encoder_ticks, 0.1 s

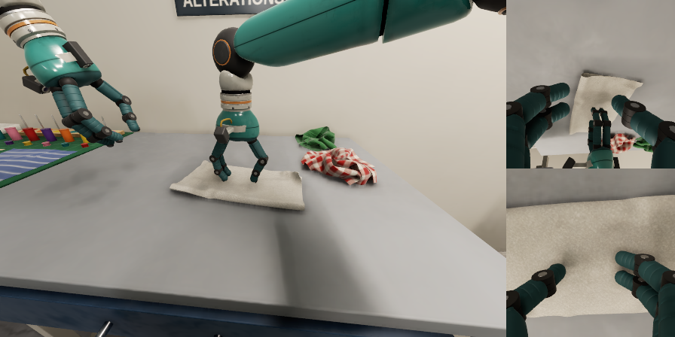R joints 102 16 -82 60 86 -79 -16, 531 75 790, 0 0 -100, 14 99 0, 51, tips 0 -35 146, 12 33 147, -12 34 147. L joints 118 91 -112 105 -57 50 24, 489 295 901, 10 -38 -92, 99 5 9, 43, tips 0 31 146, 12 -30 147, -12 -30 146. Torso joints 430. Base. Head 6 29. Camera 193 9 992, 87 9 -48, 10 -100 0
3211,2228,1119,2727,3029,1151,1865,51,0,-35,146,12,33,147,-12,34,147,3391,3079,768,3244,1397,2622,2316,43,0,31,146,12,-30,147,-12,-30,146,430,0,0,2048,2113,2373

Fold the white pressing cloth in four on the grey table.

3199,2221,1114,2718,3019,1163,1858,52,0,-35,146,12,34,147,-12,34,147,3391,3079,768,3244,1397,2622,2316,43,0,31,146,12,-30,147,-12,-30,146,430,0,0,2048,2112,2371
